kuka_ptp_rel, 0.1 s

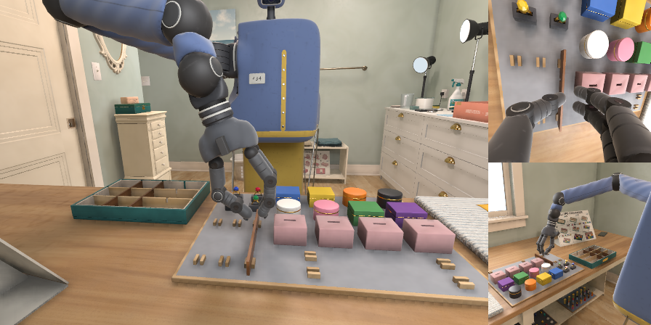R joints 104 29 -112 102 -54 15 74, 773 4 844, -1 34 -94, -3 94 34, 12, tips 0 -18 177, 15 17 178, -15 17 178. Torso joints 586. Base. Camera 1246 64 1059, -95 -15 -26, -15 99 -2

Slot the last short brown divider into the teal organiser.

PTP_REL {A1 -0.76, A2 0.24, A3 0.04, A4 -0.44, A5 0.57, A6 -0.27, A7 -0.17}
